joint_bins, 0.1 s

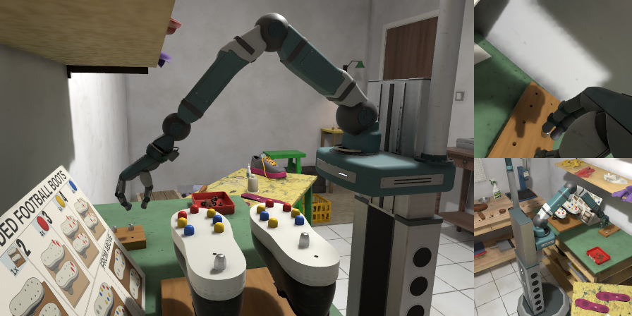R joints 5 43 97 3 0, 688 -36 110, 0 0 -100, 100 -9 0, 24, tips 15 27 124, 24 66 125, 7 66 125. Torso joints 713. Base. Camera 637 882 409, -24 -95 -19, -97 24 1

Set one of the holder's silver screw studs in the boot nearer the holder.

130 132 123 128 130 63 128 128 128 128 128 128 128 128 128 128 128 128 128
